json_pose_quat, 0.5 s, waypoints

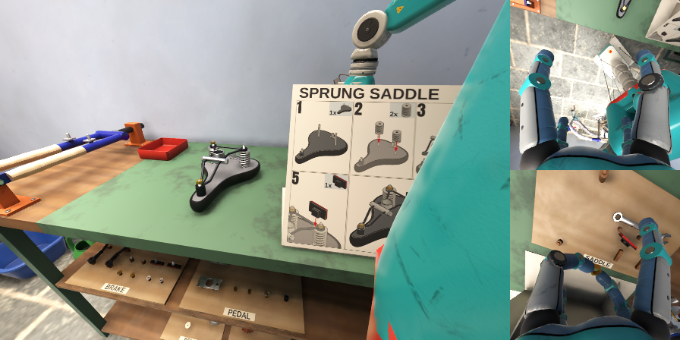R 260 -622 155, 0 -1 -100, -99 -17 0, 8, tips 0 -10 110, 76 0 122, 0 11 110, -76 0 121. L 419 -9 525, 0 0 -100, 0 -100 0, 126, tips 0 73 123, 73 0 123, 0 -73 123, -73 0 123. Base. Head -49 29. Camera 136 -68 277, 58 -66 -48, -75 -66 0
{"right": {"position": [0.260, -0.622, 0.155], "rotation": [0.004, 0.763, -0.646, 0.003], "gripper": 0.008, "thumb": [0.000, -0.010, 0.110], "index": [0.076, 0.000, 0.122], "middle": [0.000, 0.011, 0.110], "ring": [-0.076, 0.000, 0.121]}, "left": {"position": [0.419, -0.009, 0.525], "rotation": [0.000, -1.000, 0.000, 0.000], "gripper": 0.126, "thumb": [0.000, 0.073, 0.123], "index": [0.073, 0.000, 0.123], "middle": [0.000, -0.073, 0.123], "ring": [-0.073, 0.000, 0.123]}, "base": [0.000, 0.000, 0.000], "head": [-0.850, 0.498]}

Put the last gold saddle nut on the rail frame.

{"right": {"position": [0.416, -0.493, 0.153], "rotation": [-0.001, 0.900, -0.435, 0.002], "gripper": 0.000, "thumb": [0.000, -0.004, 0.106], "index": [0.075, 0.000, 0.122], "middle": [0.000, 0.001, 0.102]}}
